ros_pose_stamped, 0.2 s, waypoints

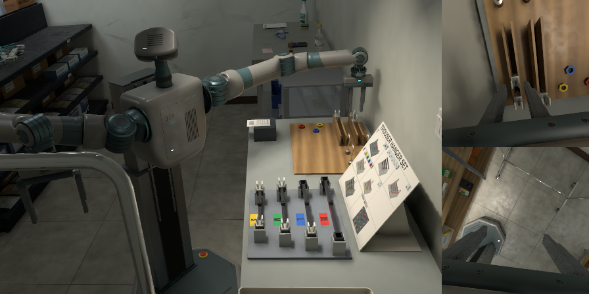R 221 -565 284, 0 0 -100, -54 -84 0, 128. L 402 856 127, 0 0 -100, -80 -60 0, 40. Base. Camera 1255 -946 974, -62 63 -47, 74 67 -8
right_pose: {position: {x: 0.2206, y: -0.5647, z: 0.2842}, orientation: {x: 0.960, y: -0.280, z: 0.000, w: 0.002}}
right_gripper: {position: 0.1280}
left_pose: {position: {x: 0.4022, y: 0.8557, z: 0.1272}, orientation: {x: 0.894, y: -0.448, z: 0.000, w: 0.000}}
left_gripper: {position: 0.0395}
base: {forward: 0.0000, left: 0.0000, turn_left: 0.000}

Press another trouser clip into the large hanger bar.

right_pose: {position: {x: 0.2205, y: -0.5649, z: 0.2842}, orientation: {x: 0.960, y: -0.280, z: 0.000, w: 0.002}}
left_pose: {position: {x: 0.4022, y: 0.8554, z: 0.1248}, orientation: {x: 0.894, y: -0.448, z: -0.001, w: 0.000}}
base: {forward: 0.0000, left: -0.0002, turn_left: 0.000}
